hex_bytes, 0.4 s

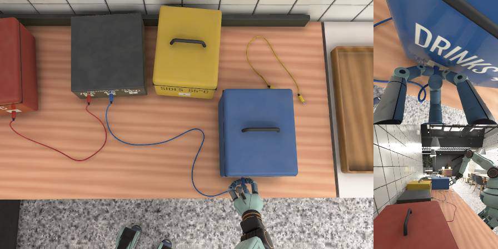R 219 1144 7, 0 70 71, 100 4 -4, 13, tips 0 -13 138, -1 10 143, 18 -11 96. Base. Camera 1192, 1 98 18, 100 -2 0

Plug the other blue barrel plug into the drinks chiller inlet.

7FE7EB80471180C8F0FFF800800800800800800800800800800800800
